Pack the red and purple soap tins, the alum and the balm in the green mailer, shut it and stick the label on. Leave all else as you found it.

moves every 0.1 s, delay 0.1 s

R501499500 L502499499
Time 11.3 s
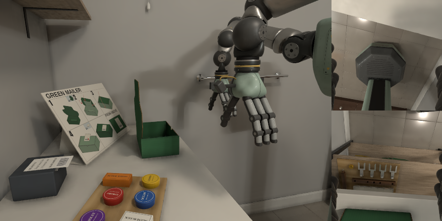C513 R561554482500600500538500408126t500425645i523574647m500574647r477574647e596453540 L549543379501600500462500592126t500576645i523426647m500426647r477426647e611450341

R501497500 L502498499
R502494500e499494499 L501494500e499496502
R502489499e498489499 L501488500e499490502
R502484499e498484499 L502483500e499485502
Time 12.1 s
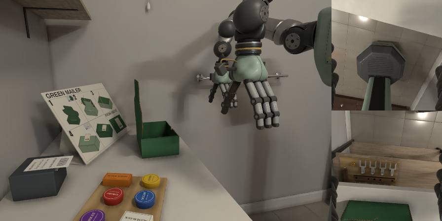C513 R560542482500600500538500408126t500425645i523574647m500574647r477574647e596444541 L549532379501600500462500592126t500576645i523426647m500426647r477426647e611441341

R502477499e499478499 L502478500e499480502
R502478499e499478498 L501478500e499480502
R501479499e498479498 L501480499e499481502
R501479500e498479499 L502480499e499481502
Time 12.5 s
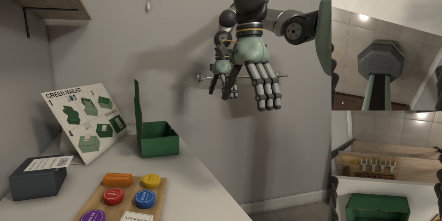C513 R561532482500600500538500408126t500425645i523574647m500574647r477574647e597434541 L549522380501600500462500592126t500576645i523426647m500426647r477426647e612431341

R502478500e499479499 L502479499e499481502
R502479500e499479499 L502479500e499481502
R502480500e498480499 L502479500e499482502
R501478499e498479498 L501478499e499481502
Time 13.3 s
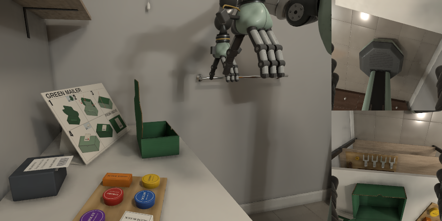C513 R560514482500600500538500408126t500425645i523574647m500574647r477574647e597414541 L549503379501600500462500592126t500576645i523426647m500426647r477426647e612411341

R502479499e498479498 L502480499e499481502
R502479500e498480499 L502480499e499482502
R501479500e498480499 L502479499e499481502
R501479500e498479499 L501479499e499481502
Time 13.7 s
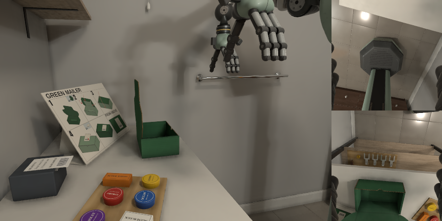C513 R561506482500600500538500408126t500425645i523574647m500574647r477574647e597407541 L549496380501600500462500592126t500576645i523426647m500426647r477426647e612404341

R502482499e497480498 L502482500e498483502
R502487499e496483498 L502487500e497486502
R502492500e497490498 L502492499
hold
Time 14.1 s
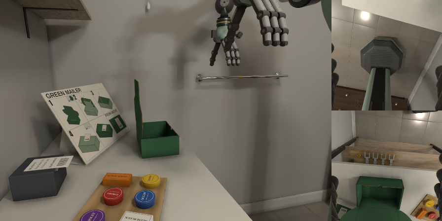C513 R561499482500600500538500408126t500425645i523574647m500574647r477574647e596399540 L549489380501600500462500592126t500576645i523426647m500426647r477426647e611396341

hold
hold
hold
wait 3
R501500501499502500500
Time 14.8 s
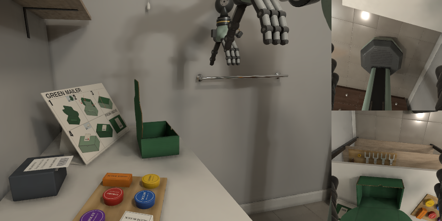C513 R561499482500600500538500408126t500425645i523574647m500574647r477574647e596398541 L549489379501600500462500592126t500576645i523426647m500426647r477426647e611395341

R501501502499503500500
R502501503499504500500e502503503
R502502503498505500500e504505505 L502499500
R502503503497506500500
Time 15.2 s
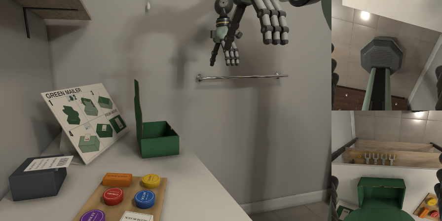C513 R560500483500600498534498406126t500425645i523574647m500574647r477574647e597400542 L549489379501600500462500592126t500576645i523426647m500426647r477426647e611395341

R502504502496507500500e506511508
R503506502496508499500e506512508
R503508501496509499500e505515508
R504510499495509499500e506519509
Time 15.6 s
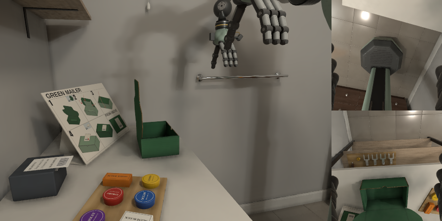C513 R561502484501600493524493403126t500425645i523574647m500574647r477574647e600405546 L549489380501600500462500592126t500576645i523426647m500426647r477426647e611395341

R504510497494509498500e505521508
R505512494494509497500e504524509
R506514490494509497500e502529508
R506514486493508497500e500531504
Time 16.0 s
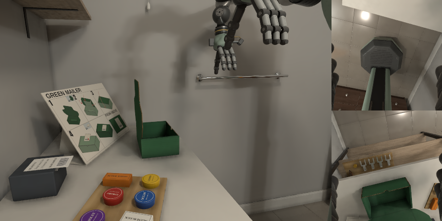C513 R562508483502599484510484402126t500425645i523574647m500574647r477574647e603414550 L549489380501600500462500592126t500576645i523426647m500426647r477426647e611395341

R506515482493508496500e498532504
R507515478493507496500e495533500
R507515474493505495500
R507514471494504495500
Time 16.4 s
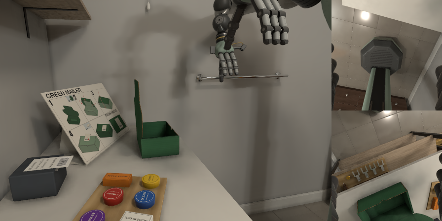C513 R564515475506596473497473404126t500425645i523574647m500574647r477574647e603427552 L549489380501600500462500592126t500576645i523426647m500426647r477426647e611395341

R508514467494503495500e484531490
R508512465495501496500e482526487
R508510462495500496500e479526483
R509509462497499496500e477522481
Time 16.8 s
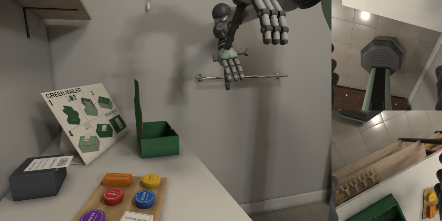C513 R566521461511593464490465407126t500425645i523574647m500574647r477574647e597440548 L549489380501600500462500592126t500576645i523426647m500426647r477426647e611395341

R509508464498498496500e475517478
R508506465499497497500e474513476
R508505467501496498500e473507475
R508504470502496499500e473504473
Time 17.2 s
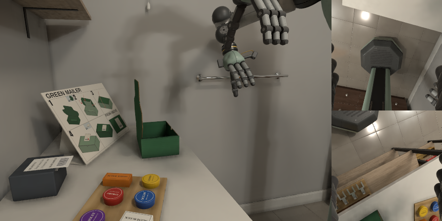C513 R570525445518590462491463408126t500425645i523574647m500574647r477574647e586448538 L549489379501600500462500592126t500576645i523426647m500426647r477426647e611395341

R506503474503495500500e474500472
R505503478504495501500e474496470
R504502481505495503500e475491470
R501502485506495504500e477488471
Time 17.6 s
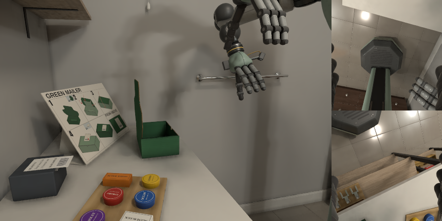C513 R572528432521592469498468405126t500425645i523574647m500574647r477574647e572447523 L549489379501600500462500592126t500576645i523426647m500426647r477426647e611395341

R499501489507496504500e479484472
R497501493507496504500e482483474
R494501496507496505500e484482474
R493500499508497506500e486482475
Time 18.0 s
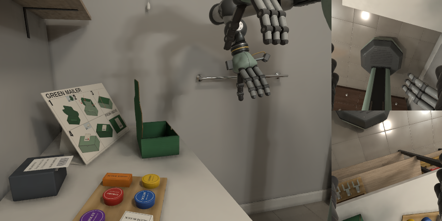C513 R571528428518596478506477403126t500425645i523574647m500574647r477574647e565441515 L549489379501600500462500592126t500576645i523426647m500426647r477426647e611395341

R491499501507498506500e489480479
R491498502507499506500e491481481 Le499501502
R490497503507499506500e492483482 Le499501502
R490497504506499505500e494483484
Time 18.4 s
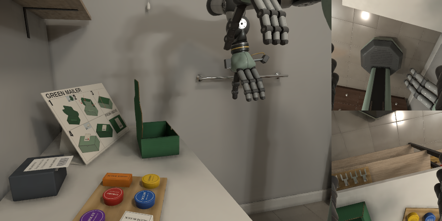C513 R566529429509599491511490401126t500425645i523574647m500574647r477574647e560431504 L549489379501600500462500592126t500576645i523426647m500426647r477426647e611395341

R491497504505499505500e495484487
R492497504504499505500e497487487
R493497504504499504500e497490491
R496497503503500502500e498493494
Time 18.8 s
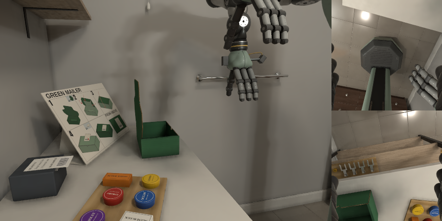C513 R561528431503600497512497401126t500425645i523574647m500574647r477574647e559426500 L549488379501600500462500592126t500576645i523426647m500426647r477426647e611394341

R497497501501500502500
R500499500501500501500
hold
hold
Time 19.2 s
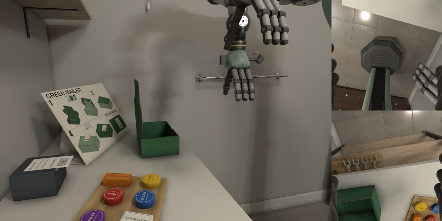C513 R559527432500600500513500401126t500425645i523574647m500574647r477574647e558424498 L549489380501600500462500592126t500576645i523426647m500426647r477426647e611394341

hold
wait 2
R503499499
hold
hold
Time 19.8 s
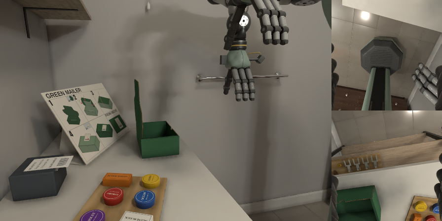C513 R560527432500600500513500401126t500425645i523574647m500574647r477574647e558424498 L549489380501600500462500592126t500576645i523426647m500426647r477426647e611394341

hold
L502500481499499501500
L502500464497498501500
L503500461497498500500
L504500468497499500500
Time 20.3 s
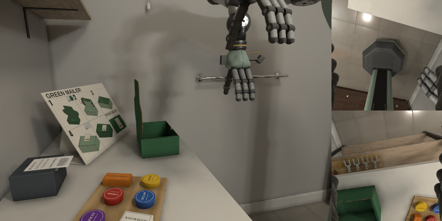C513 R560527432500600500513500401126t500425645i523574647m500574647r477574647e558424498 L549489372500600498460502592126t500576645i523426647m500426647r477426647e613394337

L503500482
hold
L502499501
hold
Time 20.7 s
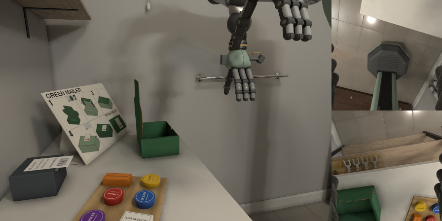C513 R560527432500600500513500401126t500425645i523574647m500574647r477574647e558424498 L550489363500600496460504591126t500576645i523426647m500426647r477426647e614393334

hold
hold
R502498499 L503499498
L504499498
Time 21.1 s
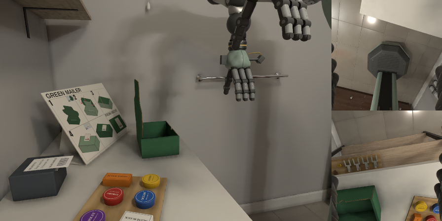C513 R560527432500600500513500401126t500425645i523574647m500574647r477574647e558424498 L550489363500600495460504591126t500576645i523426647m500426647r477426647e614393334

hold
hold
hold
B501500500
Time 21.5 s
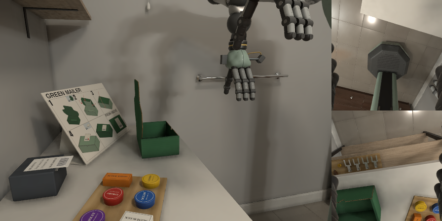C513 R560527432500600500513500401126t500425645i523574647m500574647r477574647e558424498 L550489363500600495460504591126t500576645i523426647m500426647r477426647e615393333

B507501501
B515503503
B522504505
B529505507
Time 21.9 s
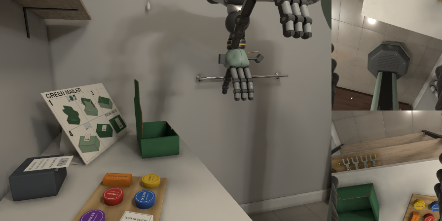C513 R557527430500600500513500401126t500425645i523574647m500574647r477574647e555424496 L548488361500600495459505591126t500576645i523426647m500426647r477426647e612393332

B536506509
B541507509
B544508510
B547508511
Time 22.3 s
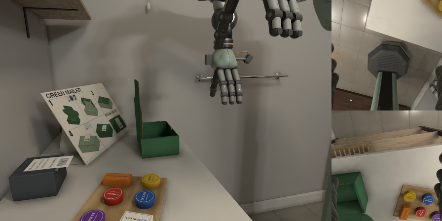C513 R542527417500600500516500401126t500425645i523574647m500574647r477574647e541424484 L535489347501600495457504590126t500576645i523426647m500426647r477426647e602394322

B548508511
B548508511
B546508510
B543507510
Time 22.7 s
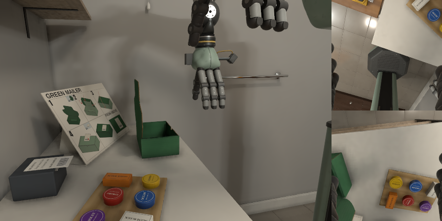C513 R524527400500600500519500402126t500425645i523574647m500574647r477574647e521424468 L519489331501600495454504588126t500576645i523426647m500426647r477426647e587393307

B539507509
B534506508
B527504506
B519503505
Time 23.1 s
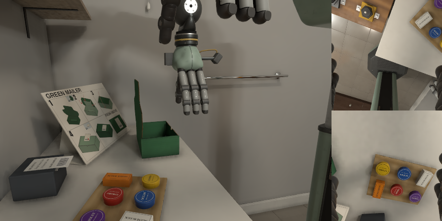C513 R511527387500600500522500402126t500425645i523574647m500574647r477574647e505424454 L508489317501600495451504587126t500576645i523426647m500426647r477426647e576393295

B512502503
hold
hold
hold
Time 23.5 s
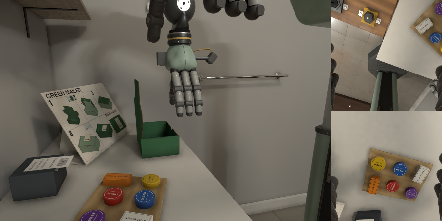C513 R507527384500600500522500403126t500425645i523574647m500574647r477574647e499424449 L505489314501600495451504587126t500576645i523426647m500426647r477426647e572393291

hold
hold
R499501498
R493505495500500501500t500503500i500496500m500496500r500496500
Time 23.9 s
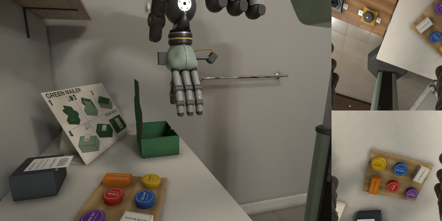C513 R508527384500600500522500403126t500425645i523574647m500574647r477574647e500424449 L505489314501600495451504587126t500576645i523426647m500426647r477426647e572393291

R486509492499500502500t500507500i500493500m500493500r500493500
R479514490498500503500t500510500i500491500m500491500r500491500
R474518489498500504500t500510500i500490500m500490500r500490500
R471521488499500504500t500509500i500490500m500490500r500490500
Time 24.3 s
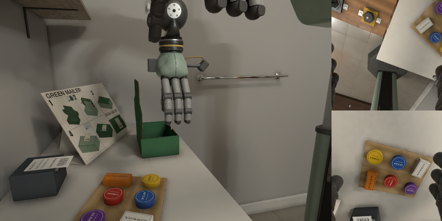C513 R499532380497600498522499403114t500433646i523565647m500565647r477565647e499426447 L505489314501600495451504587126t500576645i523426647m500426647r477426647e572393291

R470521488499500505500t500507499i500489499m500489499r500489499
R470521489499500505500t500506499i500489499m500489499r500489499e498510484
R470521489498500505500t500506500i500496500m500496500r500496500
R470521490498500505500t500507499i500496500m500496500r500496500
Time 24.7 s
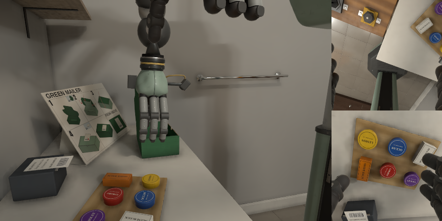C513 R485542376491600497522500403093t500441645i523552646m500552646r477552646e498431441 L505489314501600495451504587126t500576645i523426647m500426647r477426647e572394291

R471520490498500505500t500502500i500498500m500498500r500498500
R471523492499500505500t500503501i500494500m500494500r500494500
R473524494499500505500t500499500i500499500m500499500r500499500e502516483
R480526497499500505500t500503499e502515483
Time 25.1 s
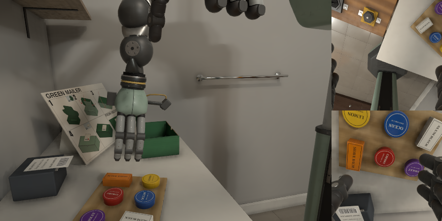C513 R471552372484599496522500403085t500445645i523548646m500548646r477548646e498438435 L505489314501600495451504587126t500576645i523426647m500426647r477426647e572394291

R488526499t500505499i500499500m500499500r500499500e503516487
R496522500500500502500t500504500i500501500m500501500r500501500 L503500500
R499514500
R502507501
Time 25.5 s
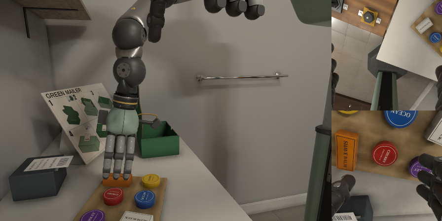C513 R466563371480598496522500403082t500449645i523548646m500548646r477548646e499444430 L505489314501600495451504587126t500576645i523426647m500426647r477426647e572393291

hold
hold
R501499500
R501501500t500501500i500498500m500498500r500498500
R498511499t500505500i500494500m500494500r500494500
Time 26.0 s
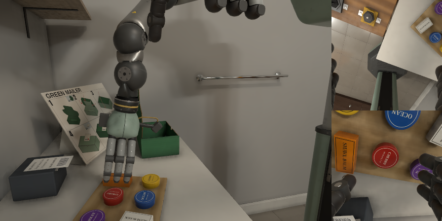C513 R466564372480598495522500403082t500449645i523549646m500549646r477549646e499445429 L505489314501600495451504587126t500576645i523426647m500426647r477426647e572393291

R494521498t500508500i500491500m500491500r500491500
R493525498t500511500i500489500m500489500r500489500
R494524498i500489500m500489500r500489500
R496522499500500500500t500507500i500489500m500489500r500489500
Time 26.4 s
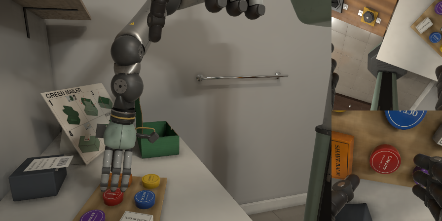C513 R463572371480598496522500403067t500456645i523541646m500541646r477541646e501451425 L505489314501600495451504587126t500576645i523426647m500426647r477426647e572393291

R498518500t500507500i500495500m500495500r500495500
R500515500t500505500i500495500m500495500r500495500
R501513500t500505500
R501507499t500505500
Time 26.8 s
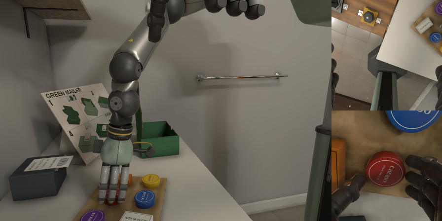C513 R461581371480598496522500403051t500464645i523532647m500532647r477532647e504458421 L505489314501600495451504587126t500576645i523426647m500426647r477426647e572393291

Rt500504499
Rt500511498i500497500m500495499r500496499
Rt500517496i500493499m500491498r500493498
Rm500489498
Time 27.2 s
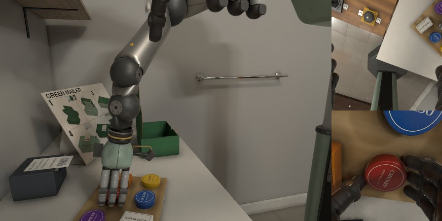C513 R461583371480598495523500403049t500465645i523529646m500532647r477529646e504460420 L505489314501600495451504587126t500576645i523426647m500426647r477426647e572393291

Rt500515496i500492499m500486497r500494499
Rt500512497m500487498r500497500
Rt500510498i500494500m500489499r500500501
R501498502t500508499i500495500m500491499r500502501
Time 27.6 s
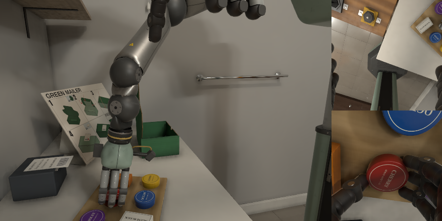C513 R461583370480598495523500403047t500468645i523529646m500533647r477522645e504460420 L505489314501600495451504587126t500576645i523426647m500426647r477426647e572393291

R501483502t500507499i500496500e494487502
R502465502t500506499m500491499r500502501
R507451508t500506499m500492499
R516449517t500505499i500497499r500502500
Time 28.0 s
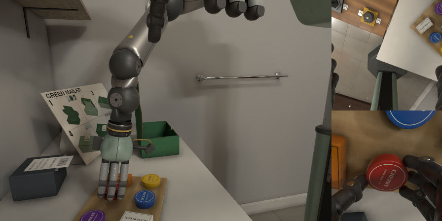C513 R461576371480598495523500403048t500467645i523529647m500533647r477523646e502454423 L505489314501600495451504587126t500576645i523426647m500426647r477426647e572393291

R526462529e494471539
R534479540t500504499i500498500e499481543
R538489545t500505499m500491498r500501500e503488546
R539492545500500500500t500507499i500497500m500490498
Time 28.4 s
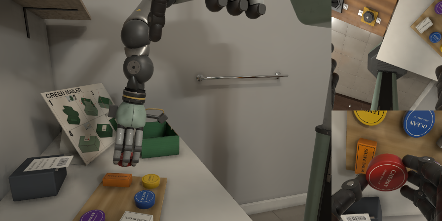C513 R472560383480598495522500403048t500467645i523528646m500533647r477525646e499441442 L505489314501600495451504587126t500576645i523426647m500426647r477426647e572393291

R539492544r500499500e512499549
R537492545t500508499e517503551
R525495550e521500553
R511498555e526499552
